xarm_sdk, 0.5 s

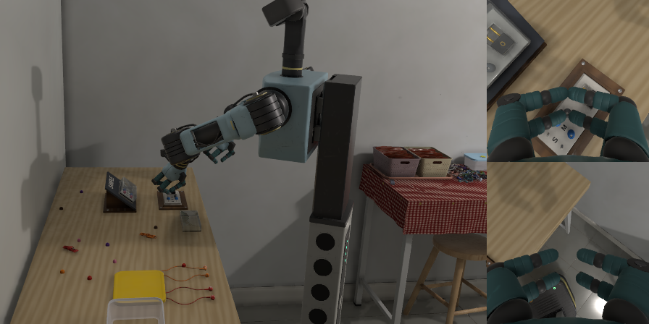R 411 -391 83, 38 -17 -91, -42 -91 0, 21, tips 19 -19 109, 19 18 109, -19 18 109, -19 -18 109. L 503 -118 36, 47 -22 -86, -43 -90 -1, 0, tips 19 7 108, 19 -7 108, -19 -10 109, -19 9 109. Base. Camera -306 1766 765, 26 -92 -29, -96 -28 6
right.set_servo_cartesian([411.5, -391.4, 83.0, -179.8, -24.9, -24.9])
right.set_gripper_position(160)
right.move_thumb(18.6, -18.7, 109.3)
right.move_index(18.6, 18.5, 109.2)
right.move_middle(-18.6, 18.5, 109.0)
right.move_ring(-18.6, -18.5, 109.2)
left.set_servo_cartesian([503.5, -118.5, 35.7, -179.6, -31.0, -25.6])
left.set_gripper_position(0)
left.move_thumb(18.6, 6.6, 108.4)
left.move_index(18.6, -7.1, 108.3)
left.move_middle(-18.6, -10.0, 109.4)
left.move_ring(-18.6, 8.8, 109.1)
base.move(0.0, 0.0, 0.0)

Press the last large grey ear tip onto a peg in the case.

right.set_servo_cartesian([411.5, -391.3, 83.0, -179.8, -24.9, -24.9])
right.move_thumb(18.6, -18.8, 109.2)
right.move_index(18.6, 18.5, 109.1)
right.move_middle(-18.6, 18.1, 108.7)
right.move_ring(-18.6, -19.0, 109.2)
left.set_servo_cartesian([505.5, -117.5, 33.2, -179.6, -31.0, -25.7])
left.set_gripper_position(3)
left.move_thumb(18.6, 5.4, 107.5)
left.move_index(18.6, -5.7, 107.2)
left.move_middle(-18.6, -7.7, 106.9)
left.move_ring(-18.6, 6.8, 106.9)
